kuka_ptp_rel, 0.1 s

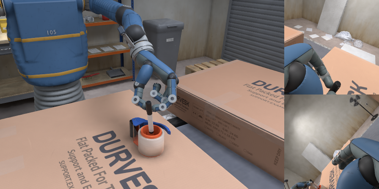R joints 144 30 -39 127 -81 86 97, 537 -394 1241, 34 94 -9, 94 -34 -5, 154, tips 26 -17 196, 37 167 199, 7 168 200, -22 168 194. L joints 83 11 100 36 52 43 -86, 1094 134 1109, 43 -53 -73, -75 -66 5, 1, tips 29 -54 176, 33 -91 179, 11 -72 101, -18 -69 89. Torso joints 365. Camera 1681 -213 1510, -79 43 -45, 48 88 0

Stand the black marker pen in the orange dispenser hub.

L: PTP_REL {A1 -0.68, A2 -0.47, A3 -0.23, A4 -0.96, A5 -0.17, A6 -1.01, A7 0.05}
L: GRIP(0.0)
L: SET_index({index_x 0.0, index_y 1.2, index_z -0.3})
